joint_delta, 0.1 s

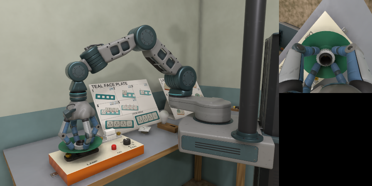R joints 21 -77 43 79 0 58 78, 479 326 89, 0 0 -100, 93 -38 0, 53, tips 0 -35 155, 37 0 157, 0 37 157, -36 0 156. Torso joints 591. Base. Camera -26 831 374, 45 -88 -15, -89 -45 -2

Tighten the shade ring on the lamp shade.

R511490508485498506238499t500501500i500500500m500500500r502500500 B500500500
